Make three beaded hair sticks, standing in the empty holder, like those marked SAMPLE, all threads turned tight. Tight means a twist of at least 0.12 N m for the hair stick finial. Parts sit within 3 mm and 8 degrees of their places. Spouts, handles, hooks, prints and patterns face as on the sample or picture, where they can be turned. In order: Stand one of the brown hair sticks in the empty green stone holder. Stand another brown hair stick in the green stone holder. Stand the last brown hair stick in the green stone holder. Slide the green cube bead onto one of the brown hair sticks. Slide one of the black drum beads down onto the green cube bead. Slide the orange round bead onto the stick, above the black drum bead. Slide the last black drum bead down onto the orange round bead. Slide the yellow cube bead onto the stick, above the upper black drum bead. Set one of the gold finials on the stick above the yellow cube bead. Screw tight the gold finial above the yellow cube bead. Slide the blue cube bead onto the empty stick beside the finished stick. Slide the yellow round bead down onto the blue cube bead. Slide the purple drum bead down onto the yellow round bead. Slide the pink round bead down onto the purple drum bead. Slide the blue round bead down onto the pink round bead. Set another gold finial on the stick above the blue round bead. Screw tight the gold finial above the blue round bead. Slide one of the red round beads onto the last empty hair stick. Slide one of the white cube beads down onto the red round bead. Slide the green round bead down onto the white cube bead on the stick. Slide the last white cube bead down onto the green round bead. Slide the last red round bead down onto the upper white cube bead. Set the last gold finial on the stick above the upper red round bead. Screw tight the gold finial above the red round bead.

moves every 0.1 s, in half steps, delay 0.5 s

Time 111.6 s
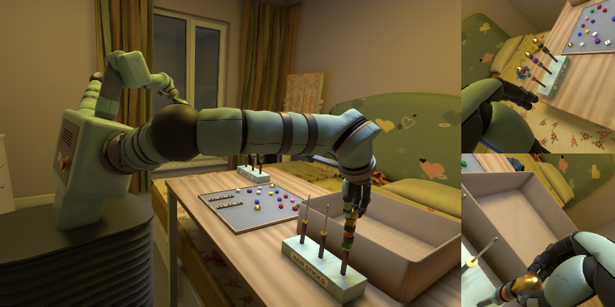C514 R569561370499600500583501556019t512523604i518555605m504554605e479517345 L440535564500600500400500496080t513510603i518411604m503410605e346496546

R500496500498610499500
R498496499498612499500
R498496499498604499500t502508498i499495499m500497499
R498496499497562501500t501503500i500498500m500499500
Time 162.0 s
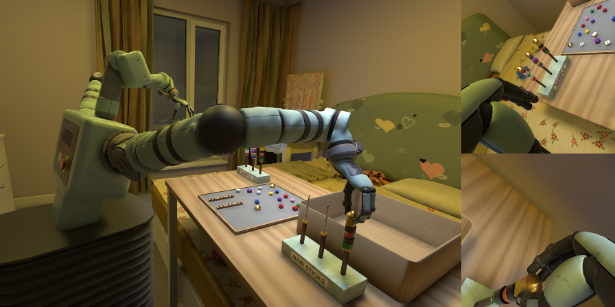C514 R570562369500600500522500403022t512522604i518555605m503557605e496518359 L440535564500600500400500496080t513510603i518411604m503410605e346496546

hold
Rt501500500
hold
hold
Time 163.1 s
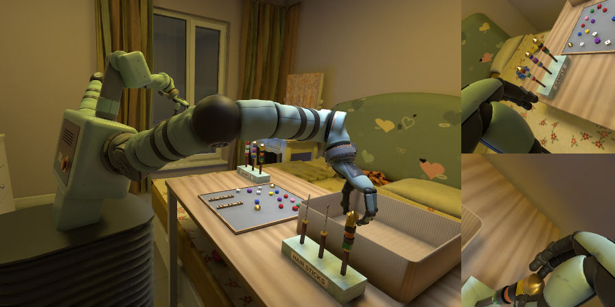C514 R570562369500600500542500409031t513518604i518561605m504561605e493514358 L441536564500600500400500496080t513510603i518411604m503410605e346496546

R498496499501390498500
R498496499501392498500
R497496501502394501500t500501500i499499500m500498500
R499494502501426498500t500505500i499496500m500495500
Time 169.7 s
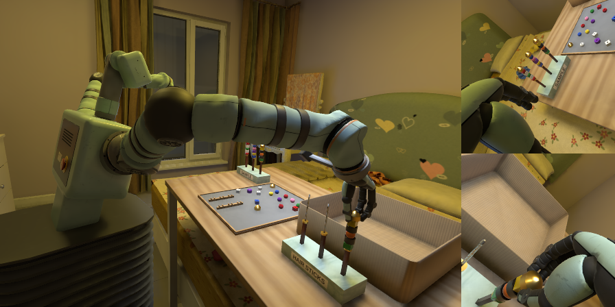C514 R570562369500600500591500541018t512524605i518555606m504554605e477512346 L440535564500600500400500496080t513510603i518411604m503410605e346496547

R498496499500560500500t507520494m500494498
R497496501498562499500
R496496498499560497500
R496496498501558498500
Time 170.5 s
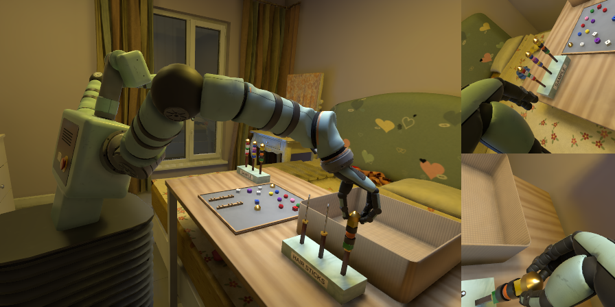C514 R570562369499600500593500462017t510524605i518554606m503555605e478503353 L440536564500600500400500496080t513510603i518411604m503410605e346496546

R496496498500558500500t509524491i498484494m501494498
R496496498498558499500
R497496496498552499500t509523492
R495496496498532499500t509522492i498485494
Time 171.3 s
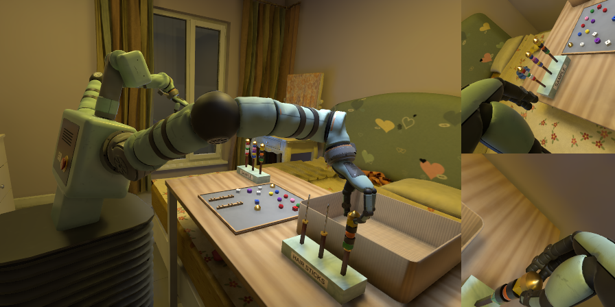C514 R570562369499600500531500405017t510525605i519554606m504554605e493513359 L440535564500600500400500496080t513510603i518411604m503410605e346496546

Rt503506499i499496499m500499499
Rt500499500i500501500m500501500
Rt500499500m500501500
Rt501499500i500502500m500502500
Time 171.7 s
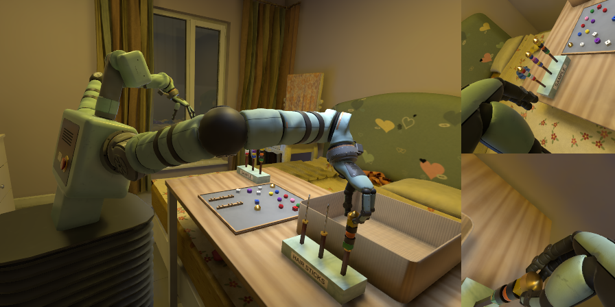C514 R570562369500600500522500402017t509524605i519553606m503554605e497519359 L440535564500600500400500496080t513510603i518411604m503410605e346496546

Rt501499500i500502500m500503500
R496498498t501495499i500506499m500506500
Rt503494499
Rt503496500i499504500
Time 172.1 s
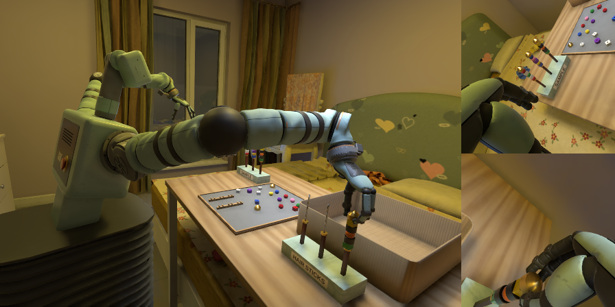C514 R570562369500600500522500402020t508522605i519555606m503555605e497519359 L440535564500600500400500496080t513510603i518411604m503410605e346496546

Rt503499500
hold
hold
R496496500503474499500e480462500
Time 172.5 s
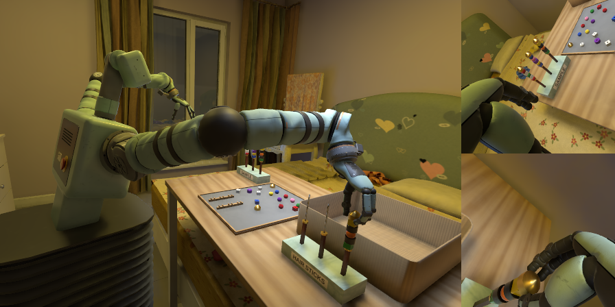C514 R570562369500600500522500402027t509519604i519559605m503559605e497519359 L440535564500600500400500496080t513510603i518411604m503410605e346496546

R497496501503448499500
R496492498501438498500
R496492500501442498500
R498494499501464498500
hold
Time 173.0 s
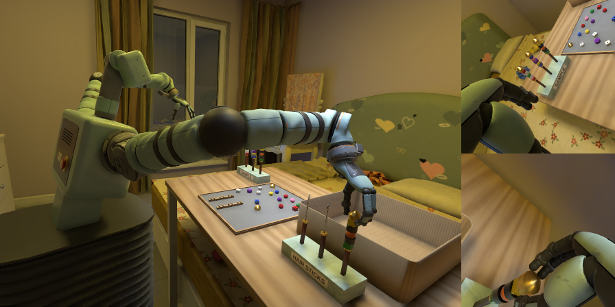C514 R570562369500600500522500402032t512517604i518562606m503561605e497519359 L440535564500600500400500496080t513510603i518411604m503410605e346496546

hold
hold
R497496501500500500500
R497496501t500503500i500496499m500498500
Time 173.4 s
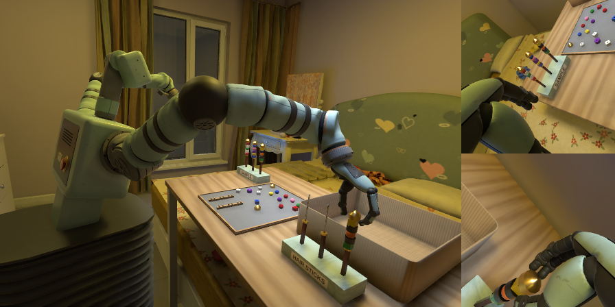C514 R570562369500600500560500420032t512517604i518562606m503561605e487505358 L440535564500600500400500496080t513510603i518411604m503410605e346496546

R497496501t500508500i500491499m500492500
Rt500511500i500495500m500490500
Rt500504500i500496500m500496500
Rt500499500i499500500
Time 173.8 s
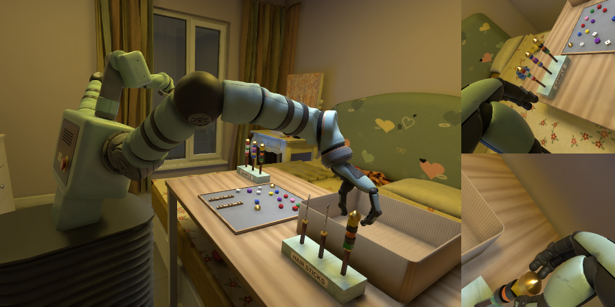C514 R570562369500600500564500423032t512517604i518562606m503561605e486505358 L441536564500600500400500496080t513510603i518411604m503410605e346496546

Rt501508498i499494499m500498499
Rt502519494i499488497m500494498
Rt503525490i499484494m501492496
R498496499499502502500t503524491m501492497
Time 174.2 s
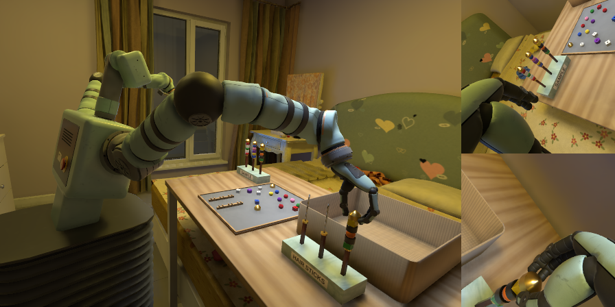C514 R570562369500600500564500423021t512522604i518556605m503555605e486505358 L440535564500600500400500496080t513510603i518411604m503410605e346496546

R496496498499518502500t503524491i500483494m501491497
R496496500500534500500
R496496500500540500500
R495496497500540500500
R495496497500542500500
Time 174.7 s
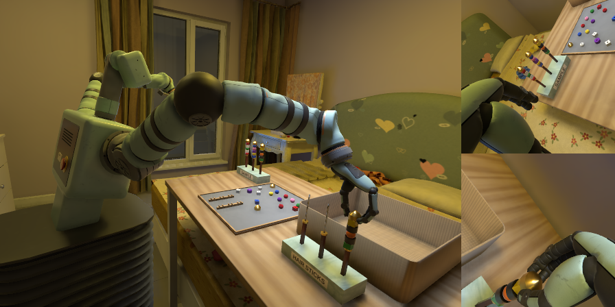C514 R570562369500600500564500423017t513524604i517555605m503554605e486505358 L440536564500600500400500496080t513510603i518411604m503410605e346496546

R494496499498538499500
R495496497498524499500
Rt509525491i497486495m500490496
hold
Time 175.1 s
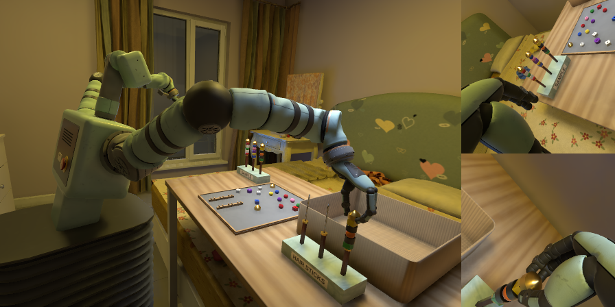C514 R570562370499600500547501412017t511524604i519553605m504554605e491509359 L440536564500600500400500496080t513510603i518411604m503410605e346496546

hold
Rt511524491
hold
R492496498
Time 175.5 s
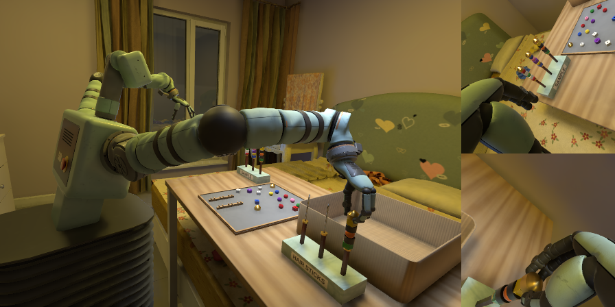C514 R570562369500600500522500403016t508524604i520552605m504554605e497519359 L441535564500600500400500496080t513510603i518411604m503410605e346496546

hold
hold
hold
Rt506512497i499493498m500496499
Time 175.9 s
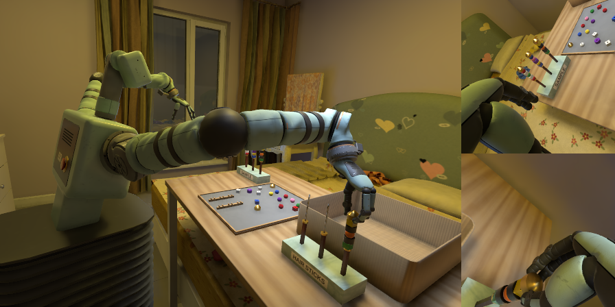C514 R570562369500600500522500402017t508524604i518553605m503554605e497520359 L440535564500600500400500496080t513510603i518411604m503410605e346496546

Rt499500500i500499500m500499500
Rt500499500i500501500m500501500
Rt501499500i500502500m500502500
Rt501499500i500502500m500503500
Rt501498500i500502500m500503500
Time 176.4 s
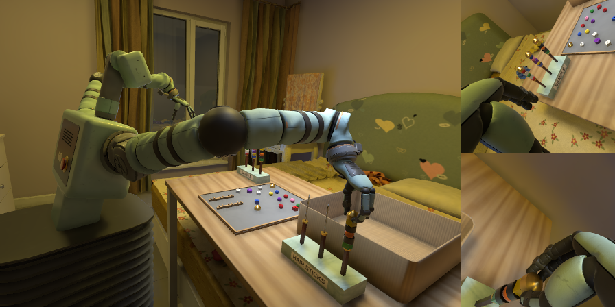C514 R570562369500600500522500403017t509524604i518553605m503554605e497519359 L440536564500600500400500496080t513510603i518411604m503410605e346496546

Rt502494500i500506500m500505500
Rt503496500
Rt503498500i499503500
hold
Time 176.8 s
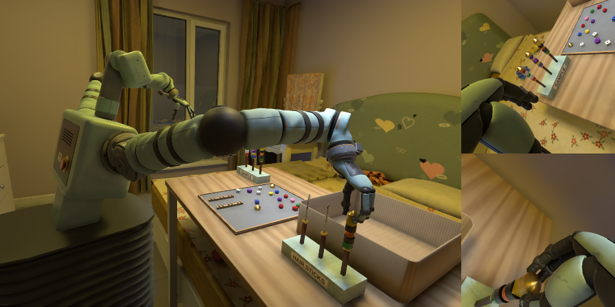C514 R570562369500600500522500402021t508522604i518555606m503555606e497519359 L440535564500600500400500496080t513510603i518411604m503410605e346496546

hold
hold
R495482497
R494464499t501502500i500499500m500499500
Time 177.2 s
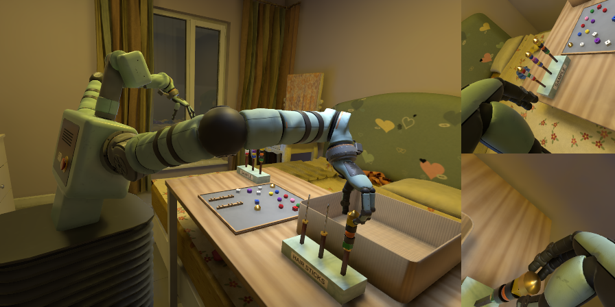C514 R570562369500600500522500402030t510517604i518560606m503560606e497519359 L440535564500600500400500496080t513510603i518411604m503410605e346496546

R493444506500498500500
R490430517500492500500
R479434543500474500500
R468450573501456498500
R459472591501442498500
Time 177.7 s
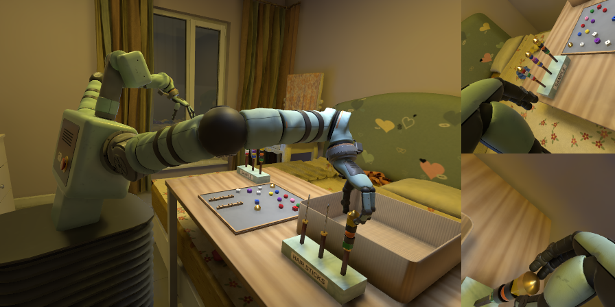C514 R569561369500600500522500402031t512517604i517561606m503561606e496519359 L440536564500600500400500496080t513510603i518411604m503410605e346496546

R456492598500430500500
R458508597502426501500
R463518593502424501500
R466526590502424501500
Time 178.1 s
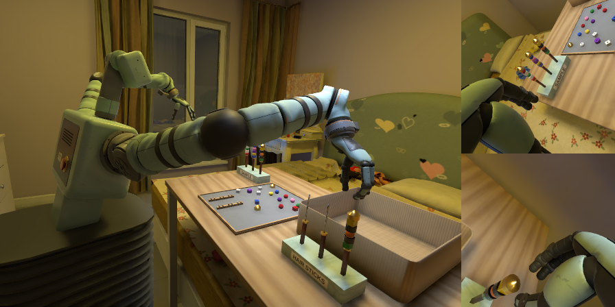C514 R568548375500600500531500405029t513519604i517560605m503560606e497519359 L441535564500600500400500496080t513510603i518411604m503410605e346496546

R463530591502424501500
R461536597502426501500
R461542601504430502500
R460548603504444502500
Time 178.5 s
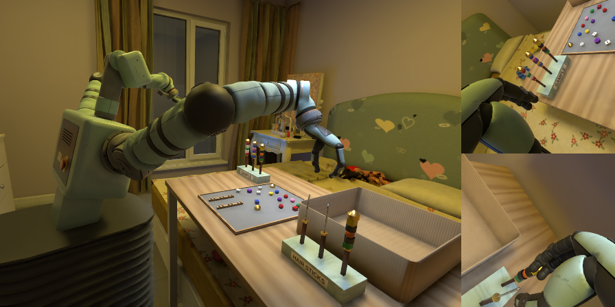C514 R560546396500600499572499431028t513519604i517560605m503560606e490509358 L440536564500600500400500496080t513510603i518411604m503410605e346496546

R460554603502460501500
R460560603502480501500e580598551
R461562601
R462562599
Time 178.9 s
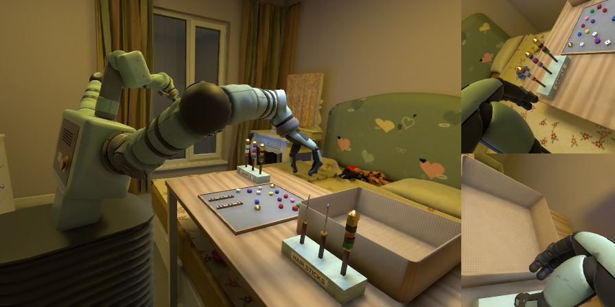C514 R552553416501600499598499481028t513519604i517560605m503560606e489510357 L440535564500600500400500496080t513510603i518411604m503410605e346496546

R461566597501498498500
R461568592
R462570588
R467570579
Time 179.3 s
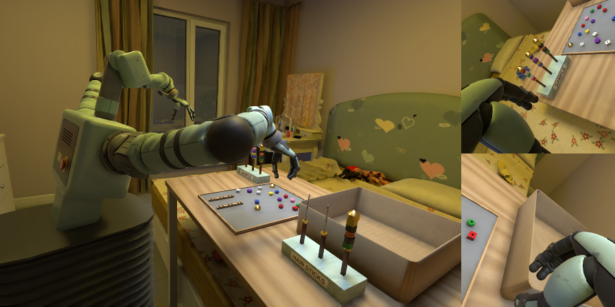C514 R544565439500600500599500511028t513519604i517560605m503560606e503525363 L440536564500600500400500496080t513510603i518411604m503410605e346496546

R473564567
R481546544
R489528523
R494512508
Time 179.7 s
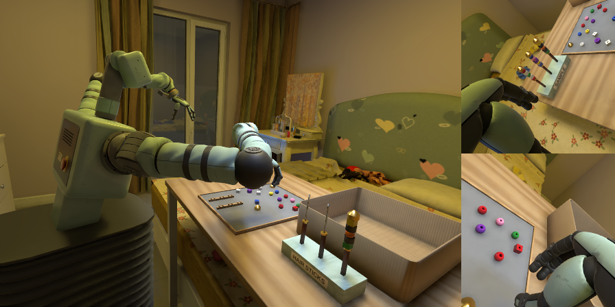C514 R537580461500600500599500512028t513519604i517560605m503560606e515544383 L440536564500600500400500496080t513510603i518411604m503410605e346496546

hold
hold
hold
hold
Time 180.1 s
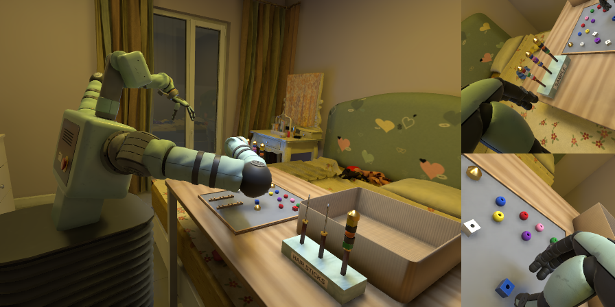C514 R531594476500600500599500512028t513519604i517560605m503560606e517555398 L440536565500600500400500496080t513510603i518411604m503410605e346496546

hold
R503498499
R504498497
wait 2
R500506500
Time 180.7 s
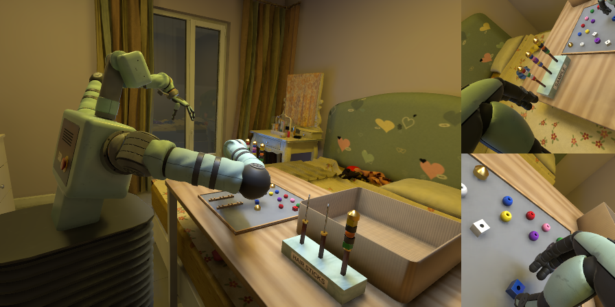C514 R531596477500600500599500512028t513519604i517560605m503560606e517556399 L440536564500600500400500496080t513510603i518411604m503410605e346496546

R500516500499502502500
R498526499
R498530499t500502500i500496500m500496500
R498524499t500505500i500494500m500494500
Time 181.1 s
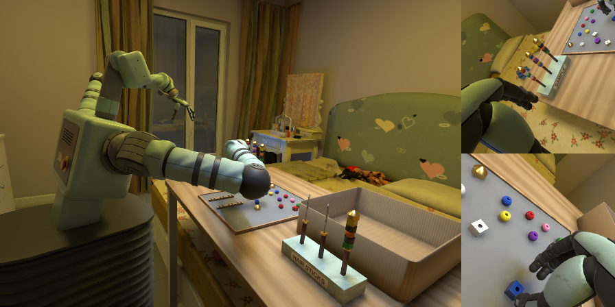C514 R531596477500600500599500512028t513519604i517560605m503560606e517556399 L440536564500600500400500496080t513510603i518411604m503410605e346496546

R499514497i500494500m500494500
R499504497t500504500i500494500m500494500
Rt500504500i500494500m500494500
Rt500504500i500494500m500494500
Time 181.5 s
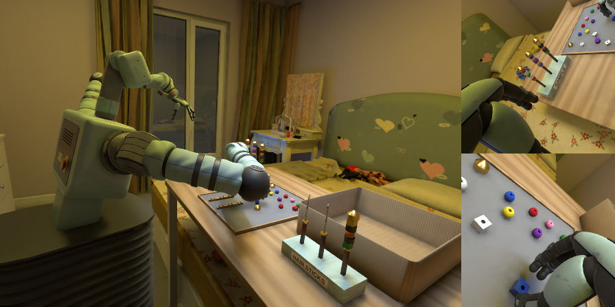C514 R531600477499600500599501511028t513519604i517560605m503560606e516559400 L440536564500600500400500496080t513510603i518411604m503410605e346496546

Rt499500500i500494500m500494500
R498494499t500503499i500497499m500498499
R498482499t500508498i500496498
R499466497t501514496i500495497m500498498
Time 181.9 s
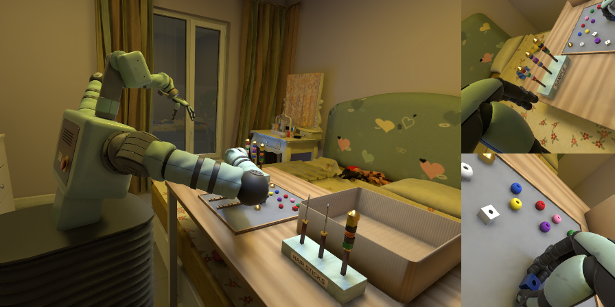C514 R532605477500600500599500511017t513524604i517553606m503553606e516561399 L440536564500600500400500496080t513510603i518411604m503410605e346496546

R502442486i500494497
R506422474i500492498m501495498
R514408456
R521398437
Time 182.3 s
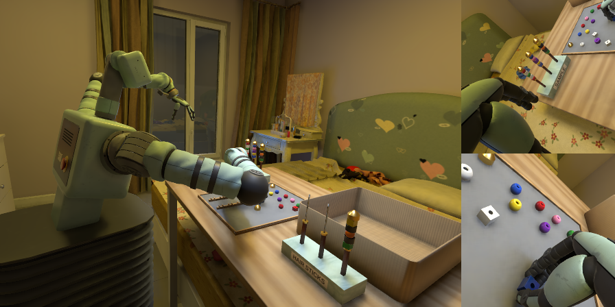C514 R531604477500600500599500511013t513523605i517549606m503549606e516561399 L440536564500600500400500496080t513510603i518411604m503410605e346496546

R523396424i499492497m500495498
R525400419
R528408414e471446422
R530414408
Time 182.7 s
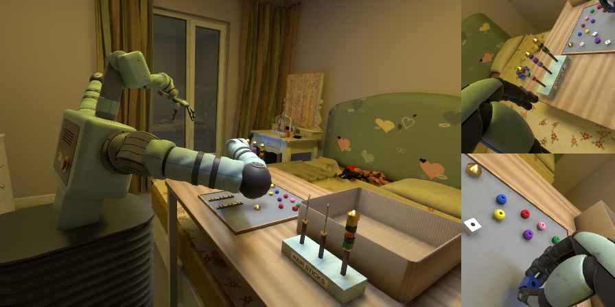C514 R532593474500600500599500511012t513526604i518550605m503550606e517554397 L440536565500600500400500496080t513510603i518411604m503410605e346496546

R534420401500496500500
R534428396500488500500
R531436393499480502500
R533444389497472501500e390396443
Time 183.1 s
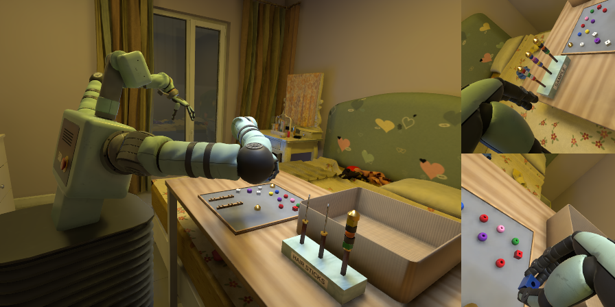C514 R537571459500600500599500511011t513525604i518549606m504550606e514538381 L440536564500600500400500496080t513510603i518411604m503410605e346496546

R536452387499466497500e405434457
R540466382501466498500e429474462
R542486378501466498500e457500469
R539504381500466500500e476516475
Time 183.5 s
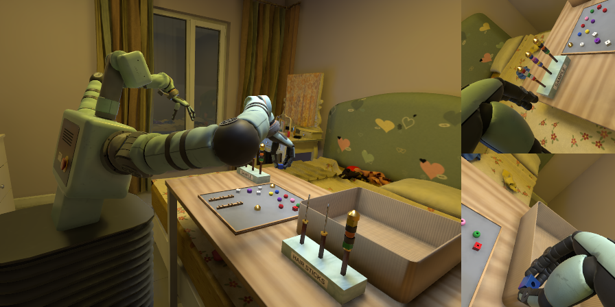C514 R545554438499600501599500516011t513525604i518549606m504550606e500522362 L440536564500600500400500496080t513510603i518411604m503410605e346496546

R534520390498472499500e491522482
R528532407498480499500
R518530438496488498500
R507522466t502512497
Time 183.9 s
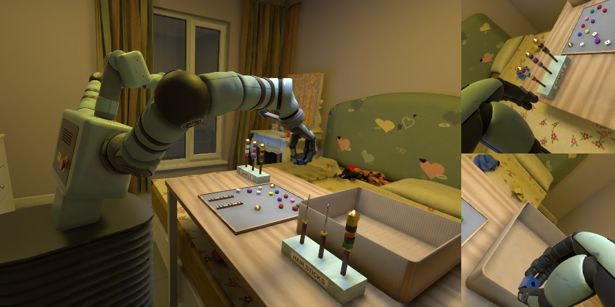C514 R553544413499600500593500538011t513525604i518549606m504550606e478505351 L440535564500600500400500496080t513510603i518411604m503410605e346496546

R501510485498500499500
hold
hold
hold
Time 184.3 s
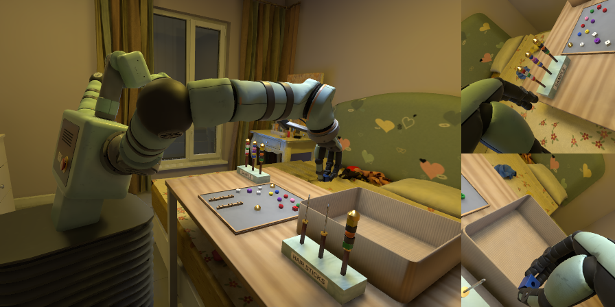C514 R561549388500600502583499556011t513525604i518549606m504550606e475509346 L440535564500600500400500496080t513510603i518411604m503410605e346496547

hold
R496496503
hold
hold
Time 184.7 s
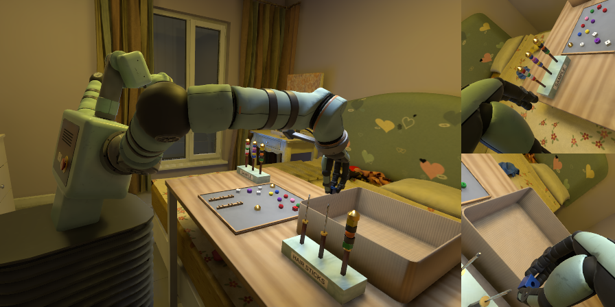C514 R562552384500600501582500558011t513525605i518549606m504549606e475510346 L440535564500600500400500496080t513510603i518411604m503410605e346496547

hold
R495506502500498500500
R494516504500496500500
R496524503
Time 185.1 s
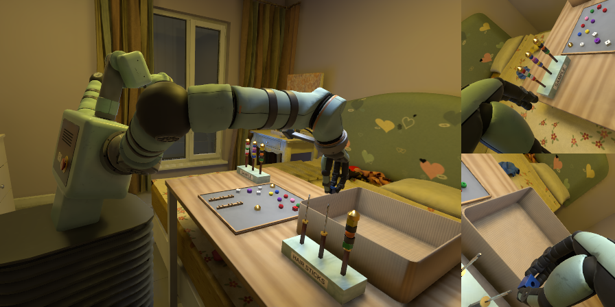C514 R562552384500600500582500557011t514525605i518549606m504549606e475510346 L440535564500600500400500496080t513510603i518411604m503410605e346496547

R497526501500498500500
R498522499
R498516499
R497520501
R497526501
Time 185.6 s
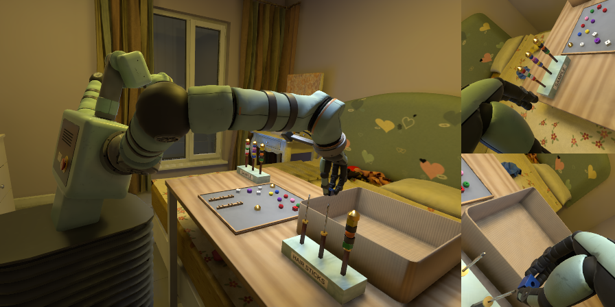C514 R562554384500600500581500559011t514525605i518549606m504549606e475510346 L440535564500600500400500496080t513510603i518411604m503410605e346496546

R498536499
R498544499
R497548501
R499546502
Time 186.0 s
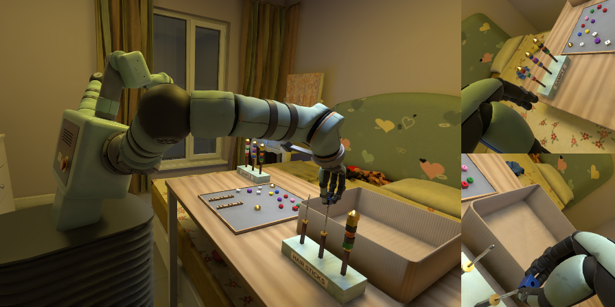C514 R562560385500600500580500559011t514525605i518549606m504549606e475511346 L440535564500600500400500496080t513510603i518411604m503410605e346496547

R498536499
R498526499t501509498i499494498m500497499
R498514499t500503499i500498499m500499499
R498504499t500499500i500501500m500501500
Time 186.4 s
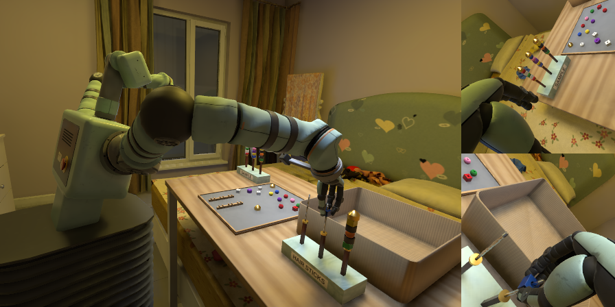C514 R562569385500600500580500559011t514525605i518549606m504549606e476512346 L440535564500600500400500496080t513510603i518411604m503410605e346496546

Rt500499500i500501500
Rt500499500i500502500m500502500
Rt500498500i500503500m500503500
Rt500494500i500507500m500507500
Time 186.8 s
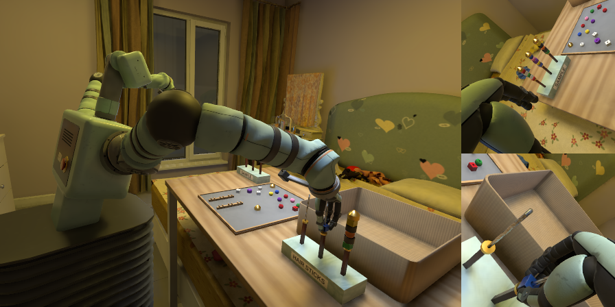C514 R562578385500600500580500559012t514525605i518549606m504549606e478513346 L440535564500600500400500496080t513510603i518411604m503410605e346496546

Ri500508500m500508500
Rt500497500
hold
Rt500501500
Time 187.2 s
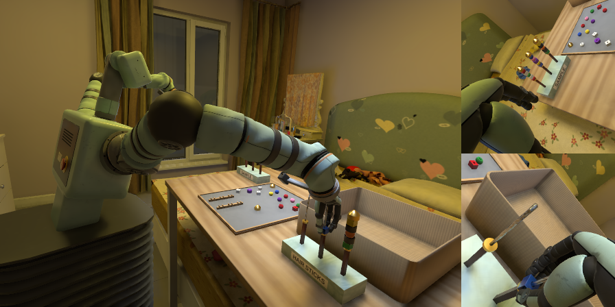C514 R562579385500600500580500559015t513523605i518551606m503551606e479513346 L440535564500600500400500496080t513510603i518411604m503410605e346496546

hold
hold
R497482501
R497464501t499500500
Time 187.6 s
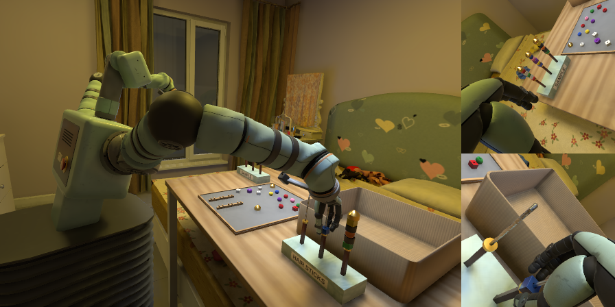C514 R562579385500600500580500559028t513518605i518559606m503559606e479513346 L440535564500600500400500496080t513510603i518411604m503410605e346496546

R497438501
R496416498t500499500i500501500m500502500
R496416500
R499430506t500499500
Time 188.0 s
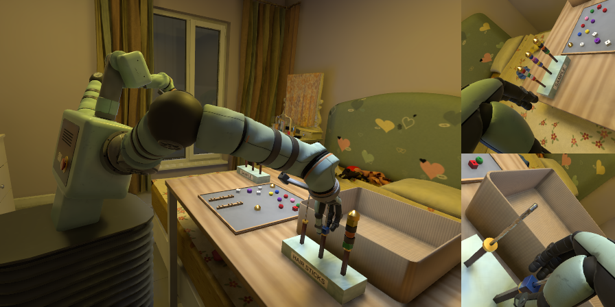C514 R562579385500600500580500559028t513519605i518560606m503560606e478513346 L440535564500600500400500496080t513510603i518411604m503410605e346496546

R507450528
R513466553
R516480583
R517492608
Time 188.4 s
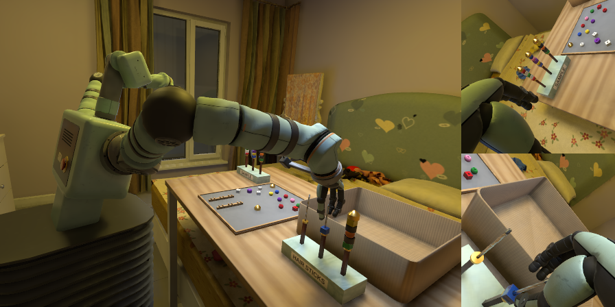C514 R562567385500600500580500559028t513519605i518560606m503560606e476511346 L440535564500600500400500496080t513510603i518411604m503410605e346496546

R513502617
R510508620
R503516619
R500522617
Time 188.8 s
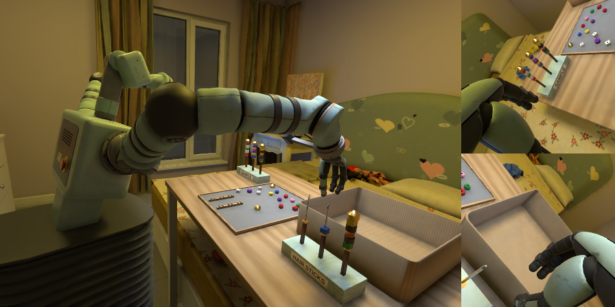C514 R564555391500600500580500559030t513518605i518561606m503561606e479511348 L440535564500600500400500496080t513510603i518411604m503410605e346496546

R495526617501502498500e562542560
R490530615501508498500
R485534615501520498500
R480538612501532498500
